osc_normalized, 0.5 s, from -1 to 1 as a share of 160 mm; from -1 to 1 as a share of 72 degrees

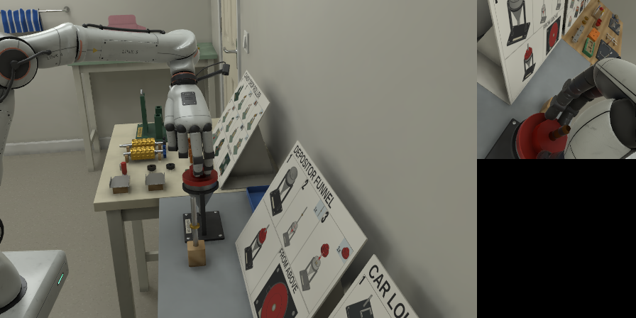R 539 216 183, 0 1 -100, 16 -99 -1, 45, tips 20 31 177, 34 96 178, 9 98 178, -14 57 94, -30 56 84. Base. Camera 607 -902 675, 2 92 -40, 100 -3 -2

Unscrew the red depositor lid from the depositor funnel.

[0.003, -0.021, 0.000, 0.000, -0.001, 0.521, 0.61, 0.016, 0.195, -0.073, -0.014, -0.114, -0.038, -0.001, -0.108, -0.038, 0.001, -0.002, -0.035, 0.007, 0.006, -0.034, 0.000, 0.000, 0.000]
